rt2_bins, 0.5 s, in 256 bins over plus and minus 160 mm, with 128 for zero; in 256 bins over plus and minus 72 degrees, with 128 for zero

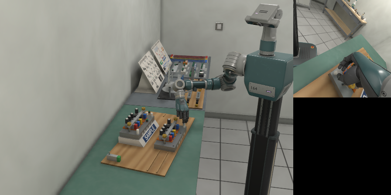R 126 -432 88, 0 0 -100, 63 77 0, 12, tips 15 32 124, 24 59 126, 6 60 125, -10 41 66, -21 39 59. Base. Camera 1581 572 959, -69 -62 -38, -67 74 -1

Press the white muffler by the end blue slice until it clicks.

0 128 128 122 128 128 128 254 128 134 128 128 122 128 128 123 128 128 128 128 128 128 128 128 128 128
